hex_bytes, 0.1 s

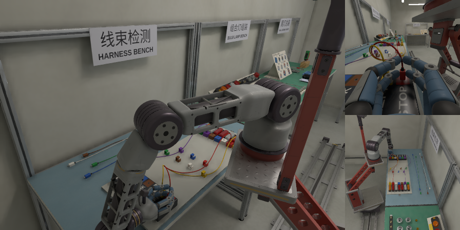R 5 644 639, 68 5 73, 73 0 -68, 2, tips 19 -10 145, 18 8 145, -18 14 146, -18 -14 146. Base. Camera 1527, 1 44 90, 100 -3 0

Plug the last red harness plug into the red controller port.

85F7F67AC7F17367F8E68800800800800800800800800800800800800800800800
